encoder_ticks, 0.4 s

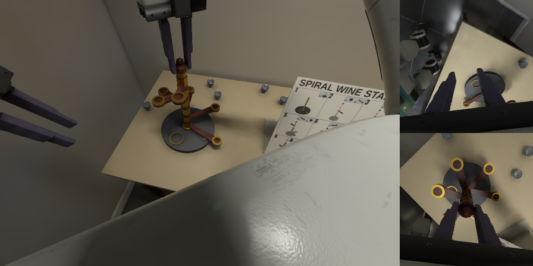R joints 114 26 -97 82 111 -97 -132, 495 -121 315, 0 0 -100, 13 -99 0, 35. L joints 84 54 -65 107 103 -96 -37, 430 194 259, -1 -29 -96, 100 -4 0, 47. Torso joints 390. Base. Head -23 57. Camera 134 -27 545, 50 -21 -84, -39 -92 0
3346,2341,949,2977,3311,946,550,35,3006,2663,1304,3267,3225,951,1630,47,390,0,0,2048,1788,2700

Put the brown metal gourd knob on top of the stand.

3387,2334,888,2975,3351,980,1094,25,3006,2663,1304,3266,3225,950,1630,47,389,0,0,2048,1788,2700
